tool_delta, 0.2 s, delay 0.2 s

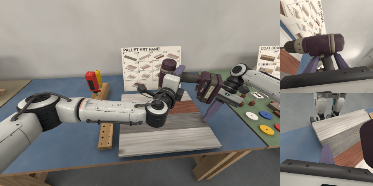R 333 464 350, -41 87 -29, -85 -24 48, 0. L 174 252 425, 50 4 87, 2 -100 3, 59. Base. Head 0 40. Camera 516, 0 64 77, 100 0 0

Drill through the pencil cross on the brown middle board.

R499499504500500500500 L503491501501500497490 B500500500 E500500
